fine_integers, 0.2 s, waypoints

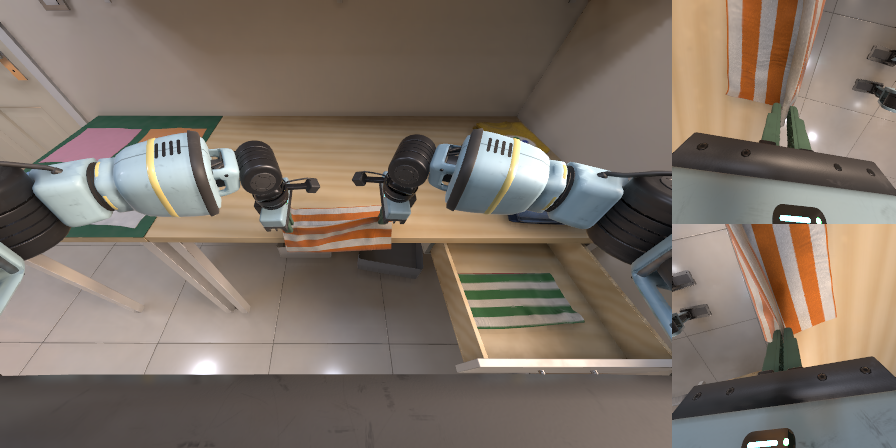R 566 -122 851, 18 7 -98, 98 0 18, 2. L 545 121 850, 16 -7 -98, -99 1 -17, 10. Base. Head 0 52. Camera 191 0 1301, 62 0 -78, 0 -100 0
56606,-12225,85115,21487,21680,2693,235,54519,12130,84971,-21528,21778,-2536,1029,0,0,0,-4,8992

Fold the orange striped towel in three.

57918,-12127,84818,21551,21739,2591,0,55929,12230,84673,-21580,21824,-2447,568,16,-2,0,-6,8993
